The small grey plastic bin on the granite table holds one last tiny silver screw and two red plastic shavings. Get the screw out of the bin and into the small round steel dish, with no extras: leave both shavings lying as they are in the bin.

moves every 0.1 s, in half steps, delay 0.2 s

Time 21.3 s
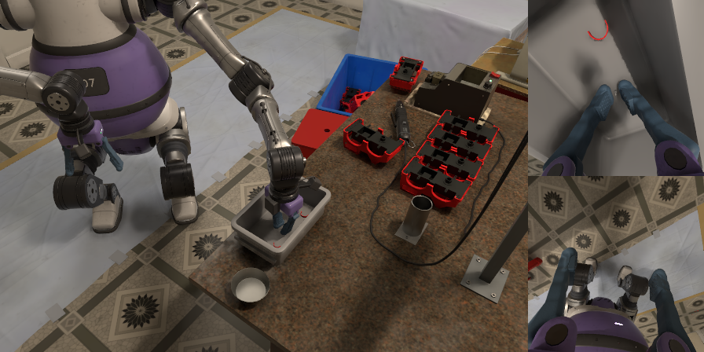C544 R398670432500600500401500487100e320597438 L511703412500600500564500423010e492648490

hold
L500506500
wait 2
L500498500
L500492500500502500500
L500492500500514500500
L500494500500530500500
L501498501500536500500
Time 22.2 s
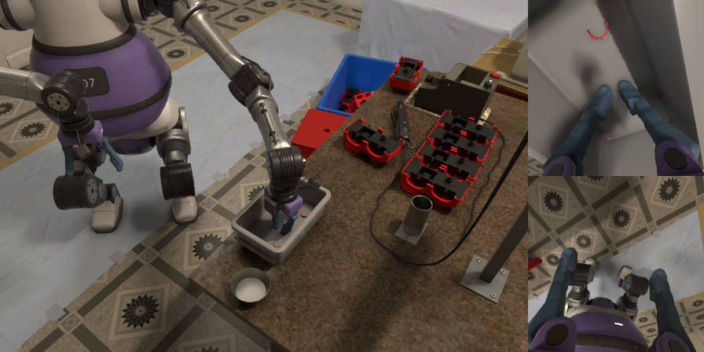C544 R398670432500600500401500487100e320597438 L511702412500600500563500423010e492648489

L501500501500534500500
L499500501500520500500
hold
hold
L501502501500500500500
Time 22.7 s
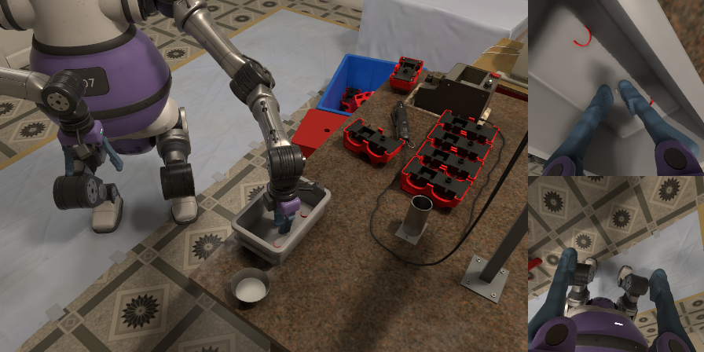C544 R398670432500600500401500487100e320597438 L511702412500600500541500409010e493647490

hold
L500500500500500500503
L500500500500500500503
L500500500500500500503
L500502500500500500495
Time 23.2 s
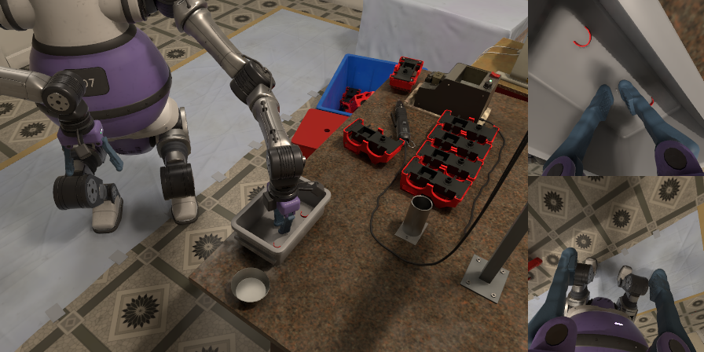C544 R398670432500600500401500487100e320597438 L511702412500600500541500409011e493647490

L500506500
L500508500
L500506500
L500506500
L499506499
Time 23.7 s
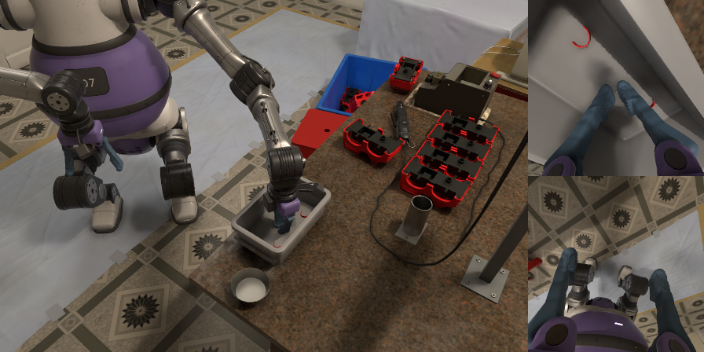C544 R398670432500600500401500487100e320597438 L511703412500600500541500409006e493647490

hold
hold
L500506500500500500495
hold
hold
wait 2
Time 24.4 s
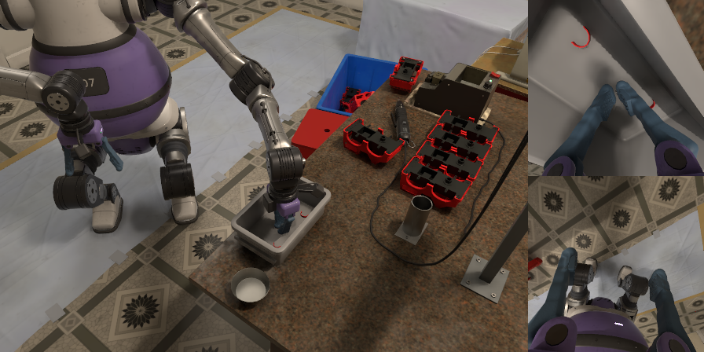C544 R398670432500600500401500487100e320597438 L511703412500600500541500409002e493647490

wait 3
L500500500
L500496500
L500490500
L499484499
L500484500
L500488500
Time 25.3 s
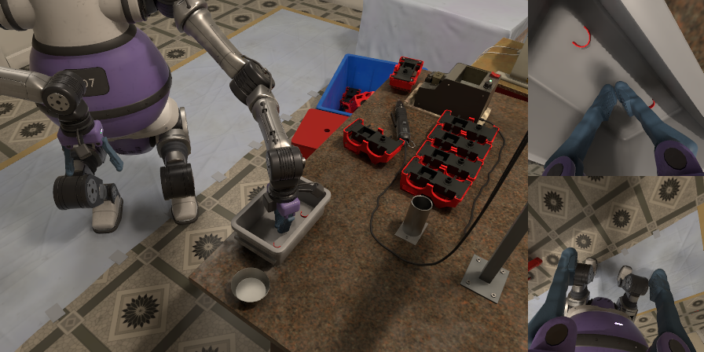C544 R398670432500600500401500487100e320597438 L511702412500600500541500409000e493647490

L500494500
L500498500
hold
hold
L500482500500504500500
L501462499500508497500e513484504
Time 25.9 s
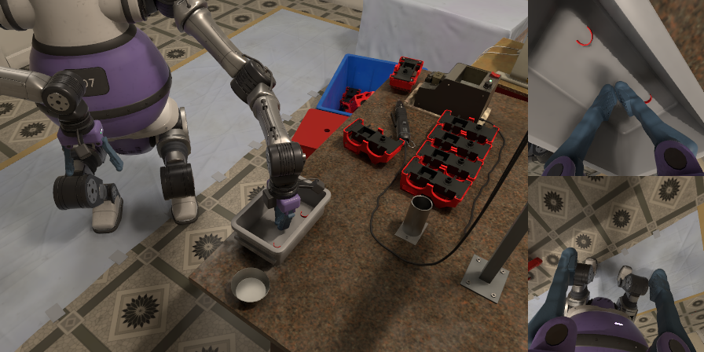C544 R398670432500600500401500487100e320597438 L511700412500600500541500409000e493647490

L501442499498514493500
L500432497495524490500
L497430492495530487500
L494440483494530486500
L489458468494532486500
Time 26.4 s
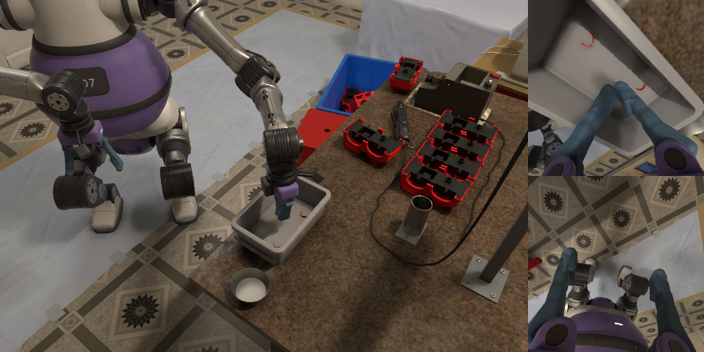C544 R398670432500600500401500487100e320597438 L511688411505600497530496405000e497643492

L484474455495532485500
L479490449495532485500
L479498449492532485500
L479500449492532485500
L479500449494532486500
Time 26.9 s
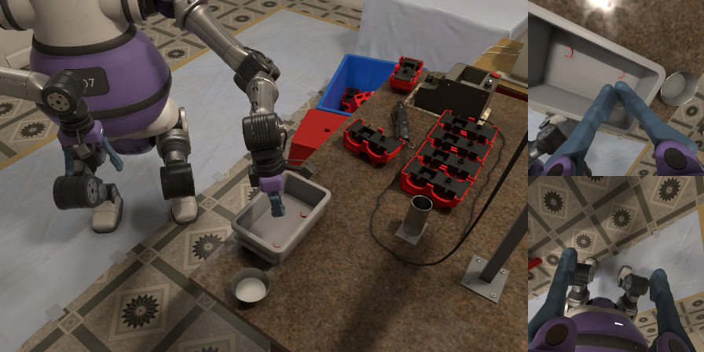C544 R398670432500600500401500487100e320597438 L507678402517598489499489401000e495639487

L478500447494532486500
L478500447492532485500
L476500446492532485500
L475502442492532485500
L472508436492532485500
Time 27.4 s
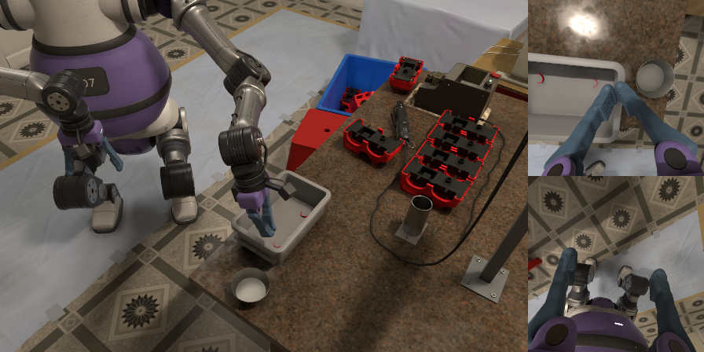C544 R398670432500600500401500487100e320597438 L502678388525594477467486407000e489638480

L470520435494530486500
L475538442495522490500
L481554456495514493500
L489552476
L495542493
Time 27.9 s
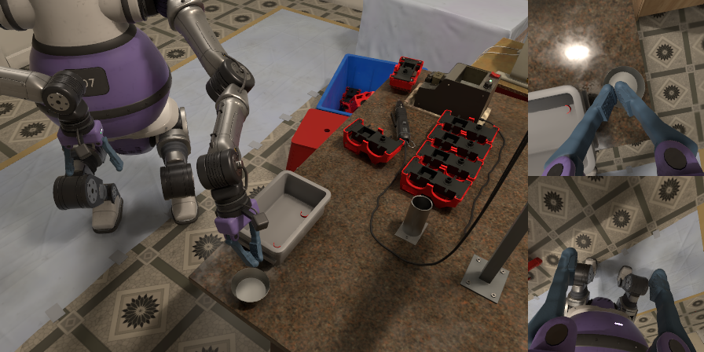C544 R398670432500600500401500487100e320597438 L494683371528589465441487420000e478635470

L500524500
hold
hold
hold
L501516499
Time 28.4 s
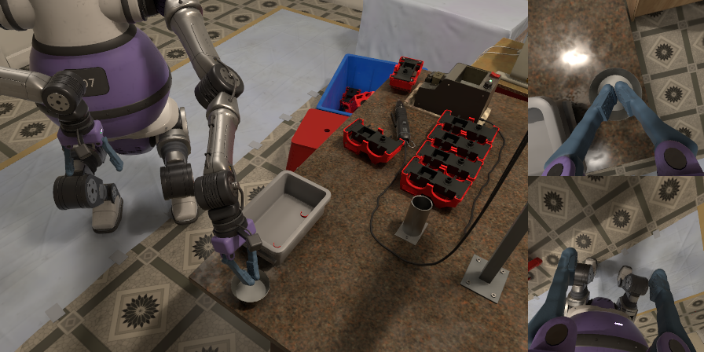C544 R398670432500600500401500487100e320597438 L493691368529588463439487422000e473637468

L501532499
L499536499
L500532500
L500524500
L499518501
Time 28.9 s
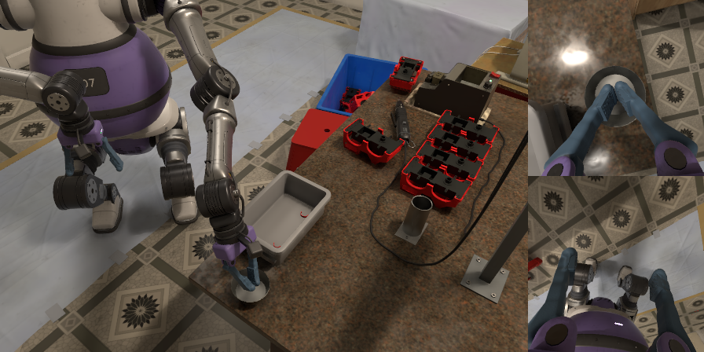C544 R398670432500600500401500487100e320597438 L493698368529588463439487422000e471638467

hold
L500504500
hold
hold
L500498500500500500510
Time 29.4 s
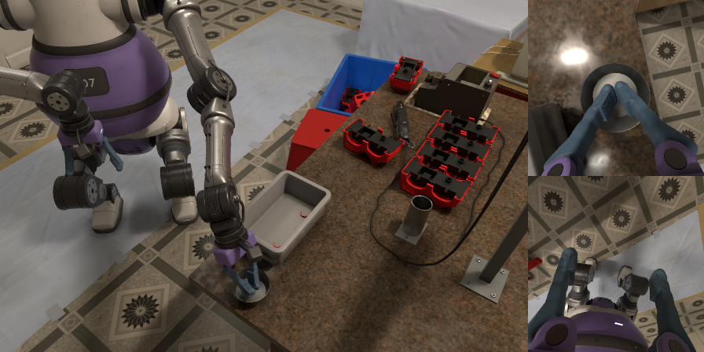C544 R398670432500600500401500487100e320597438 L493701368529588463439487422000e469638467

L500500500500500500508
hold
L500500500
hold
hold
L500498500
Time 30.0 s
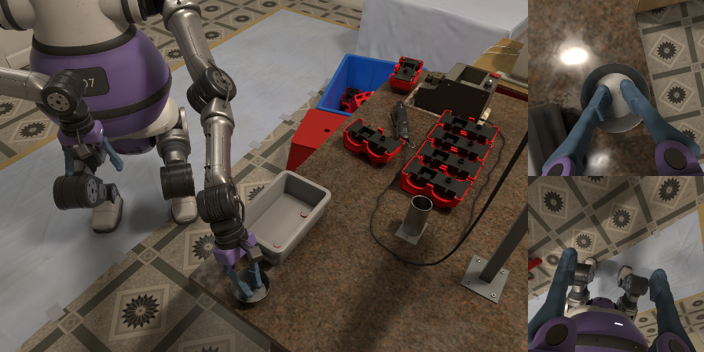C544 R398670432500600500401500487100e320597438 L493701368529588463439487422014e468638467

L500482500
L500460500
L500434503e536486511
L496416504
L493408510
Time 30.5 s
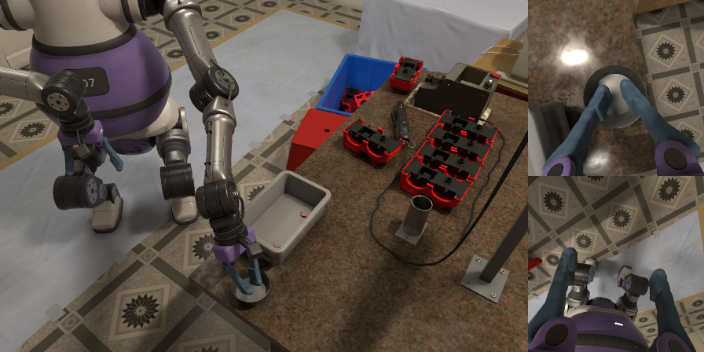C544 R398670432500600500401500487100e320597438 L493696368529588463439487422014e471638468

L488410513
L491426513
L493446510
L496472504
hold
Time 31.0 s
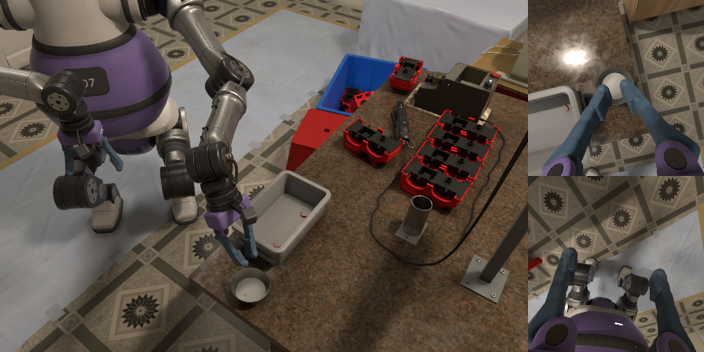C544 R398670432500600500401500487100e320597438 L491674370529588463439487422014e480633471

hold
hold
hold
hold
hold
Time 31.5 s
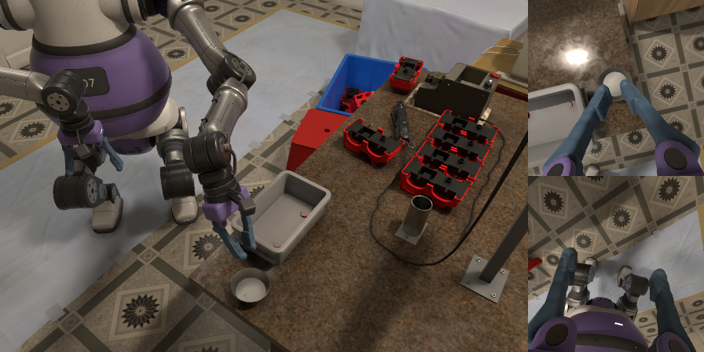C544 R398670432500600500401500487100e320597438 L490670371529588463439487422014e481632471

hold
hold
hold
hold
hold
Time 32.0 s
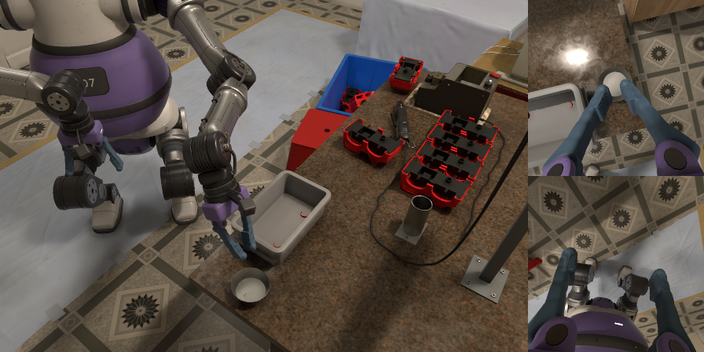C544 R398670432500600500401500487100e320597438 L490670371529588463439487422014e481632471

done
